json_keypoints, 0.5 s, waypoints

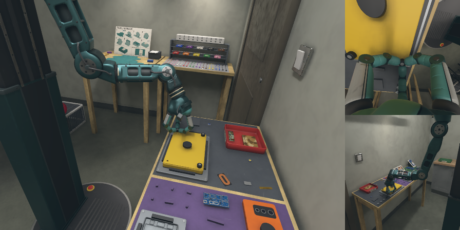R 475 90 870, -1 0 -100, -94 35 1, 11, tips 0 -15 136, 12 7 136, -11 7 136. Base. Camera 559 -566 1305, -14 87 -48, 98 19 6
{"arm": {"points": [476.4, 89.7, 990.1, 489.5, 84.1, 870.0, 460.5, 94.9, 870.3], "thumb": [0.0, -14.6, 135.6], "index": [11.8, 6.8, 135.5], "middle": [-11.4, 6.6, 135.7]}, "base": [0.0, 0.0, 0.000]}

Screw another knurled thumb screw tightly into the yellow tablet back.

{"arm": {"points": [475.6, 89.1, 990.5, 476.4, 79.9, 870.4, 474.7, 99.8, 870.5], "thumb": [0.0, -8.3, 131.5], "index": [3.4, 1.7, 129.2], "middle": [-2.3, 1.3, 129.0]}}
